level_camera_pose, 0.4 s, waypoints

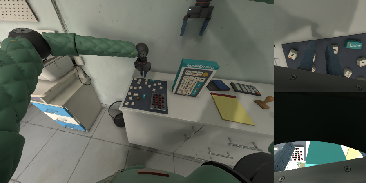R 327 139 636, 0 100 0, 99 0 11, 110. L 48 420 610, 11 98 18, 85 0 -52, 22. Camera 465, 0 70 71, 100 0 0
R582535409500600500599500511110 L512605402511598518585500448022

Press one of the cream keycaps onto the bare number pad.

L507605399
